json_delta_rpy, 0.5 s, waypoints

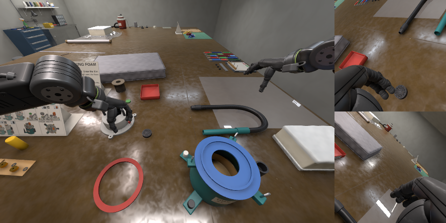R 546 -346 353, 25 6 -97, 94 20 26, 81, tips 13 -10 103, 18 89 104, 3 90 105, -11 90 102, -24 88 86. L 385 153 278, -18 -3 -98, -92 37 16, 51, tips 13 -7 104, 20 -71 105, 5 -71 105, -9 -34 55, -18 -33 50. Base. Head 0 43. Camera 136 0 568, 73 0 -68, 0 -100 0

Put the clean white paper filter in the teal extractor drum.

{"right": {"position": {"x": 0.2, "y": 0.0, "z": -0.2}, "rotation": {"roll": -0.4, "pitch": 0.0, "yaw": -0.2}, "thumb": {"thumb_x": 0.0, "thumb_y": 0.1, "thumb_z": 0.0}, "middle": {"middle_x": 0.0, "middle_y": -0.1, "middle_z": 0.0}, "ring": {"ring_x": 0.0, "ring_y": -0.1, "ring_z": 0.0}}, "left": {"position": {"x": 63.9, "y": 147.4, "z": 13.5}, "rotation": {"roll": 2.0, "pitch": -2.7, "yaw": 16.5}, "thumb": {"thumb_x": 0.0, "thumb_y": -0.5, "thumb_z": -0.7}, "index": {"index_x": 0.0, "index_y": -0.2, "index_z": 0.0}, "middle": {"middle_x": 0.0, "middle_y": 0.2, "middle_z": 0.5}, "ring": {"ring_x": -0.1, "ring_y": 0.0, "ring_z": -0.8}, "little": {"little_x": -0.3, "little_y": 0.4, "little_z": -0.2}}, "base": {"forward": 0.1, "left": -0.1, "turn_left": 0.0}}
